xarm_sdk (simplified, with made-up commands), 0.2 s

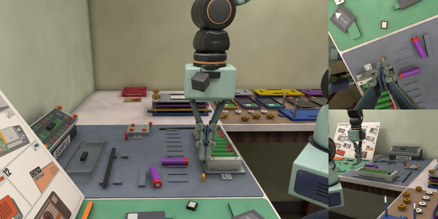R 251 267 896, 0 0 -100, 81 59 0, 0. Base. Camera -9 705 1146, 62 -72 -30, -76 -65 0
arm.set_servo_cartesian([250.9, 267.2, 895.9, -180.0, 0.1, 126.2])
arm.set_gripper_position(0)
base.move(0.0, 0.0, 0.0)

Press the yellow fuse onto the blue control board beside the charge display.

arm.set_servo_cartesian([252.0, 267.0, 895.9, -180.0, 0.1, 126.2])
base.move(-0.1, 0.1, 0.0)
